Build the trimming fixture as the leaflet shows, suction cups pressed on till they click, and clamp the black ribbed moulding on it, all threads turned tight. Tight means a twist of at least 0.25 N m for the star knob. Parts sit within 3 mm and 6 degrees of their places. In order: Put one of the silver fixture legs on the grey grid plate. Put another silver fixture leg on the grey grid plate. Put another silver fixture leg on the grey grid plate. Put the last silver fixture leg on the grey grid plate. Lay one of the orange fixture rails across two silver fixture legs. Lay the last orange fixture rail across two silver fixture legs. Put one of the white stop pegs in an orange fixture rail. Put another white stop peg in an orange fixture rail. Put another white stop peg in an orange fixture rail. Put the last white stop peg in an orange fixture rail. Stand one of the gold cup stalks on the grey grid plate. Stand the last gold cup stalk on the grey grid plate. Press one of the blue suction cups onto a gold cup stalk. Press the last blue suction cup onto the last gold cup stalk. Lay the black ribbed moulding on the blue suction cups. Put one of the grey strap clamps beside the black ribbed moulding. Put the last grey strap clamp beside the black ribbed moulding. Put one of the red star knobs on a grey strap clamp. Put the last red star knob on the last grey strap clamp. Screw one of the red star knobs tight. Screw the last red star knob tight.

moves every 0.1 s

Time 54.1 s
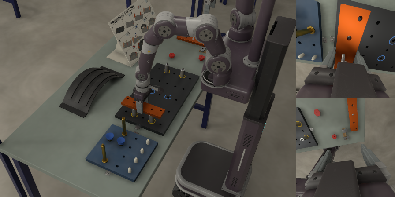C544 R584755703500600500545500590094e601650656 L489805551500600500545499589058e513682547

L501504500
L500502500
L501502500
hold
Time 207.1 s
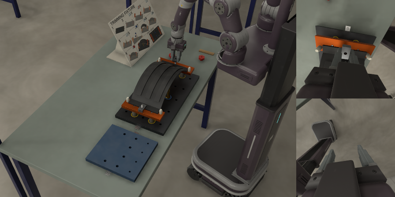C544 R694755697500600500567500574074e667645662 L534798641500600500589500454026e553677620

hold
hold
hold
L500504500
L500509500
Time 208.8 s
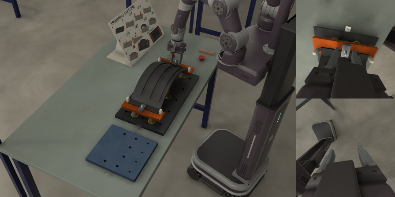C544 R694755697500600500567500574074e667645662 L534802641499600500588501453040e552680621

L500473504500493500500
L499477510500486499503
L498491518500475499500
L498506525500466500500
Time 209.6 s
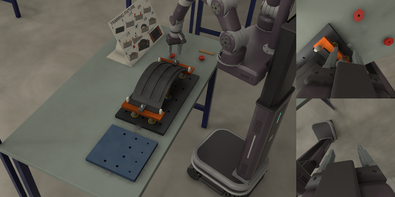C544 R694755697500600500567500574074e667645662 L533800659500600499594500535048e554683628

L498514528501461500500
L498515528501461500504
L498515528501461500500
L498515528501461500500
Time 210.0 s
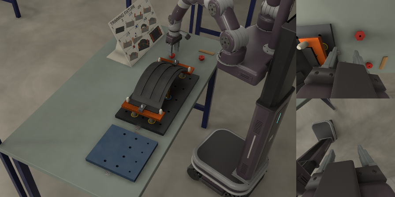C544 R694755697500600500567500574074e667645662 L533807671500600499561501579052e554692635

L498514529501461500500
L498514528502462501504
L498513526502464501500
L498513523501468500500
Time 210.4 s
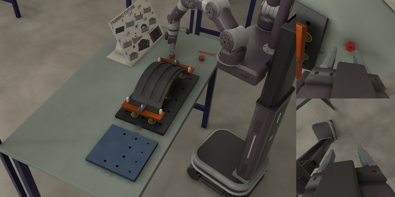C544 R694755697500600500567500574074e667645662 L532813683500600500512500599056e555703641

L499514516501477500500
L500515508501487500500
L500509503501495500500
L500503500
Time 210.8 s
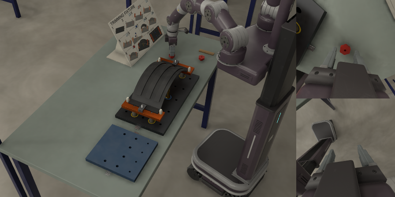C544 R694755697500600500567500574074e667645662 L532818687501600500495500600056e555711643

L499499499501500501500
hold
hold
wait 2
L503508498500499500500
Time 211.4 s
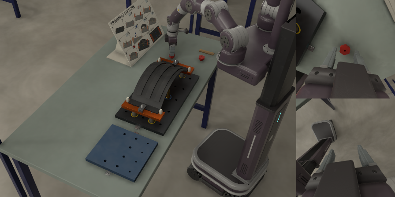C544 R694755697500600500567500574074e667645662 L532818687500600500495500600056e555711643

L505516498500498500500
L504519498
L502516499
L500509499
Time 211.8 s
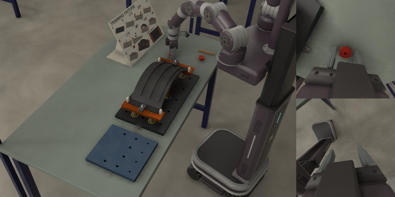C544 R694755697500600500567500574074e667645662 L533825686500600500493500600056e555717644

L500503499
hold
hold
L500499499501500500471
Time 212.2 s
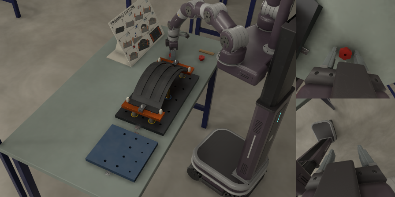C544 R694755697500600500567500574074e667645662 L533826686500600500493500600056e555718644

hold
hold
hold
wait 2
R490506502500497500500 L500487497
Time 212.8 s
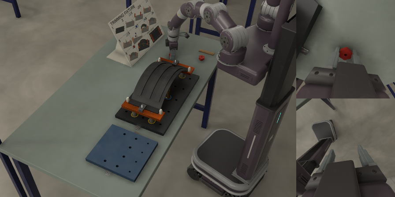C544 R694755697500600500567500574074e667645662 L533826687500600501493499600039e555718644

R478513506500493500497 L499474493
R466520510500489500500 L497466480
R458525513501487501500 L495466464
R454527514501486501500 L494465455
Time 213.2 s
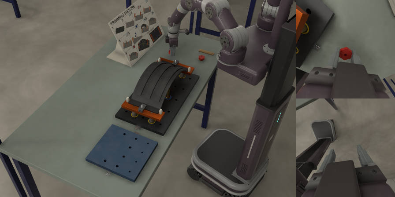C544 R682763702501600499556500583071e666647668 L532814679500600502493498600039e554703640

R452528513501485501497 L493466452
R451528512501485501500 L493467452
R450528509501485501500 L493467451498500499500
R449528505501486501500 L493467451
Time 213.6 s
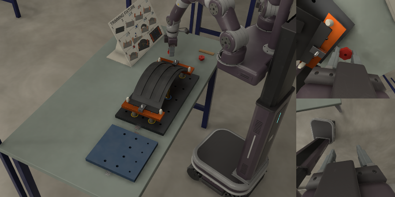C544 R665774706501600499540500591068e659653682 L529802663500600502493498600039e552685628

R449527501501486502496 L492468451
R448526497501486502500 L491470450
R448526494501486502500 L491471449
R448525490501487501500 L491472448
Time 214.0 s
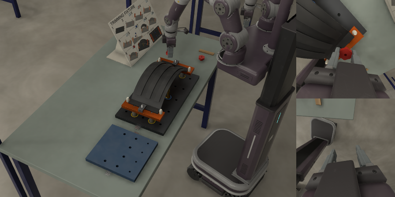C544 R641787707501600500519500598064e645662691 L525788641500600501493499600039e552672614

R448523486500488501500 L490472449
R448522482500488501500 L489473449
R449522479500489501496 L489474448
R450521477501489501500 L488475448
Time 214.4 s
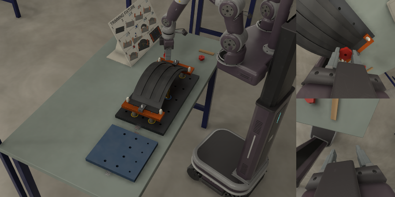C544 R620797701501600499502501600060e627671691 L520777620500600501493499600039e553662599

R451521475501489501500 L488475448
R451521474501489501500e462522478 L488475448e503491483
R451521474500490501500e463523477 L489475448498500500500
R451520474500490501500 L489475447
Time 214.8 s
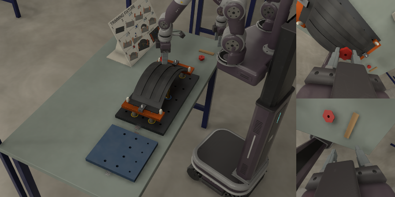C544 R603804692501600500489500599060e611680682 L515769602500600501493499600039e556655587

R452520474499490501496 L489476448
R455519476499490502500 L489477452
R461518480499491502500 L491480458
R472517486500494501500 L494484467
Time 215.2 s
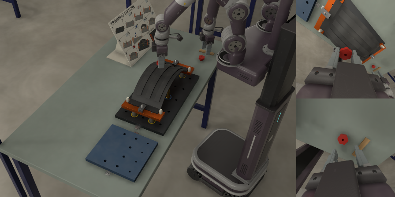C544 R584813682501600500475500597056e598689674 L510759582500600501493499600039e560652578

R485516492500497501500 L496488476
R494510497 L499493487
L501497496
hold
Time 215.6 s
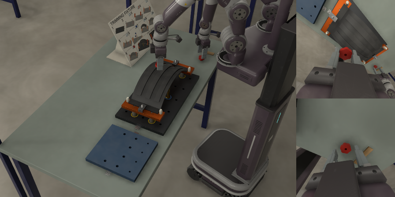C544 R577818679501600500471500596056e595694673 L508756574500600500493500600039e560651575

hold
hold
R501499499500499500500
hold
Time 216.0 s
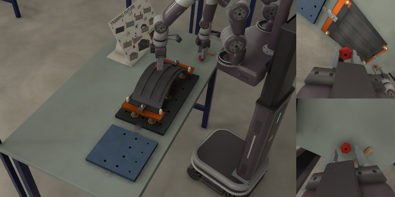C544 R577818679501600500471500596056e595694673 L508756574500600500493500600039e560652575

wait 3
R502500501
R503500502 L502498501
L503498501
hold
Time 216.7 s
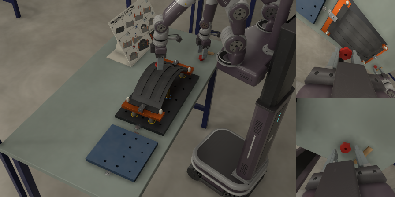C544 R578818680501600500470500596056e595694673 L508756574500600500493500600039e560651576

hold
hold
R502505500500497500500
R503511500500494500500
R503516500500495500500
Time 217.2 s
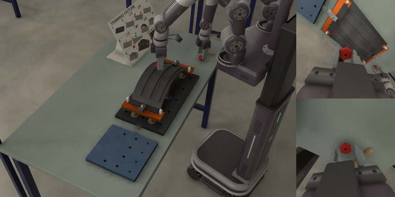C544 R578821680501600500467500594056e594696673 L509756574500600500493500600039e560651576

R501517501
R502512500500499501500
hold
hold
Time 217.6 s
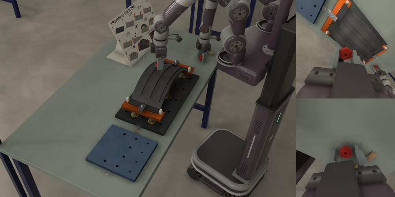C544 R579826680500600500464500593056e593700674 L509756574500600500493500600039e560651576

R501499500
hold
R501499500500500500471
R501499500
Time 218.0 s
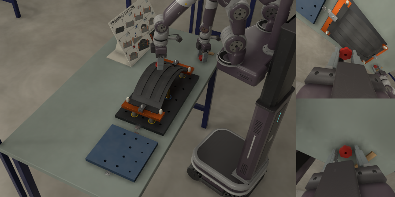C544 R578825680500600500464500593056e593700674 L509756574500600500493500600039e560651576

hold
hold
hold
hold
R500489500 L499503498500491500500
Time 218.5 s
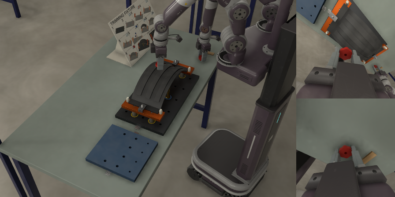C544 R579825680500600500464500593038e593700674 L509756574500600500492500600039e560651576

R498478498500496500500 L497506495500482500500
R491475491500485500500 L495510492500473500500
R484478484500472500500 L493513490500467501500
R479481481500465500500 L492515490500464501500
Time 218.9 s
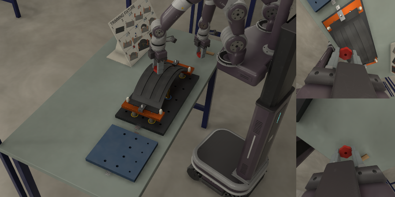C544 R574816675500600500440500580038e594693670 L506761571500600500452500588039e556654574

R477483480500464500500 L491515490500463501500
R477484480499464500500 L491514490500462500500
R478484479499463500500 L492514489500462500500
R477484479500463500500 L492514489499462501500
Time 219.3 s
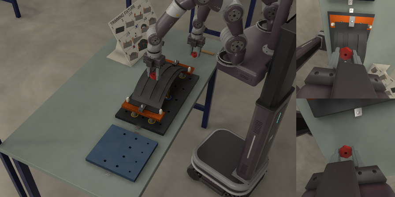C544 R564809667500600500408500539038e592689662 L501767566501600501414501550039e549659572

R478484479500463500500 L492514489499462501500
R478484480499463500500 L492514490500462501500
R478484480499463500500 L492514490500462501500
R478484480500464500500 L492515490500462500500
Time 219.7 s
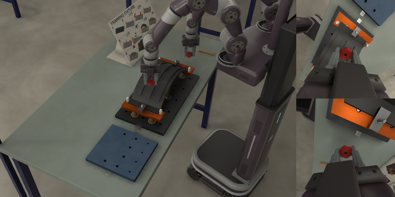C544 R555804659501600500400501493038e590686656 L498773563501600501400501504039e544663569

R477484480500464501500 L492515489500462500500
R477484480499463501500 L492514489499462501500
R478484480499463500500 L492514489499462501500
R478483480500463500500 L492514490499461501500
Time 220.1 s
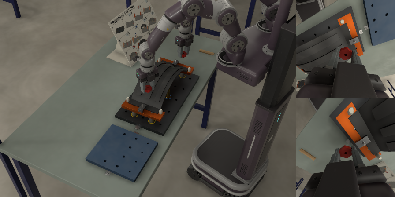C544 R544796650501600500422501438038e589686650 L493781557501600501416501445039e538669566

R478484480500464501500 L491514490500461500500
R480486482500467501500 L491514489500462500500
R483488484499471500500 L492514489500463501500
R488496489499479500500 L493513490499465501500
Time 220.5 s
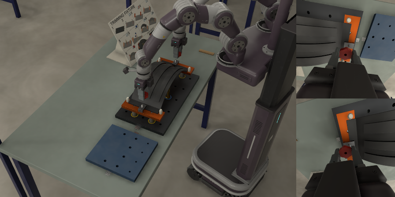C544 R536791642501600500457500410038e587687645 L489787553501600501457502410039e534676563

R494504494500488501500 L494512492499469500500
R498505498500495501500 L496513495499479500500
R501502499 L498514497500488501500
L500509499500495501500
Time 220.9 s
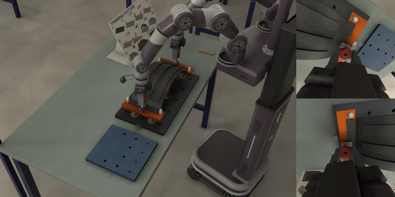C544 R534793642500600500464500407038e586689644 L487793551501600501483501401039e530681561

hold
hold
L502498500
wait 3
L500502500
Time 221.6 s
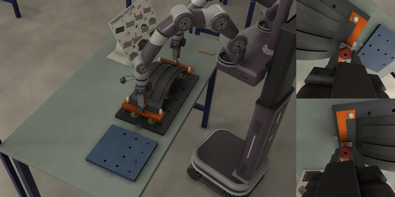C544 R534793641500600500463500407038e586689644 L487793551501600501483501401039e530682561

L500504499
L500505499
L501505500500499500500
L501504500
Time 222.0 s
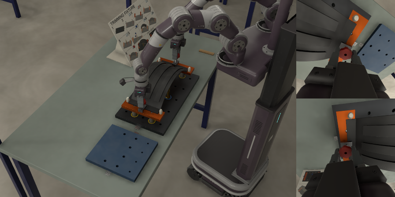C544 R534793641500600500463500407038e586689644 L487796551501600501484501401039e529684560

L502503500500500500500
L502502500
hold
hold
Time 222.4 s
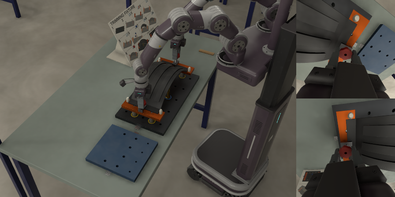C544 R534793641500600500463500407038e586689644 L487797551501600501484501401039e528685560

hold
R500502499
R499505498
R499506498499500500500
R500505499
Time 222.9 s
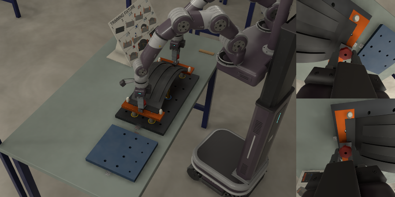C544 R534795641501600499463500407038e585691644 L487797551501600501484501401039e529685560

R502504500
R502503500
R502502500
hold
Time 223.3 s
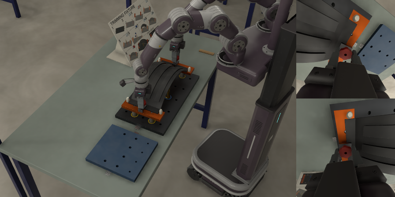C544 R534797641501600499463499407038e584692644 L487797551501600501484501401039e529685560

hold
hold
R501503500 L501503500
R501507500 L501506500
L501505500
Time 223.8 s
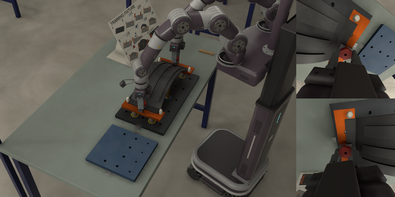C544 R534799641501600499463499407038e584693644 L487799551501600501484501401039e528686560

R502501500500503500500 L501501500500504500500
R502501500500522500500 L501500500501522500500
R502501500500543500500 L501500500501543500500
R502501500500554499500 L501500500501554500500
